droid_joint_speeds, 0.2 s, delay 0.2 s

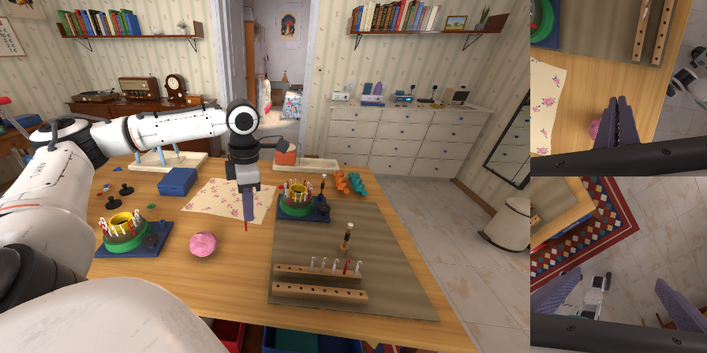R joints 130 46 -100 92 -62 107 -132, 432 -250 384, 0 0 -100, 0 -100 0, 128. L joints 104 78 -97 111 95 -95 0, 394 395 193, 1 0 -100, -54 -84 0, 3. Torso joints 377. Base. Head 46 32. Camera 132 64 569, 59 61 -52, 72 -70 0

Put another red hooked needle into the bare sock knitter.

[0.00, 0.00, 0.00, 0.00, 0.00, 0.00, 0.00, 0.00, -0.02, 0.60, 0.19, -0.26, -0.13, -0.23, -0.25, 1.00, 0.000, 0.000, 0.000, 0.00, 0.00, 0.00]
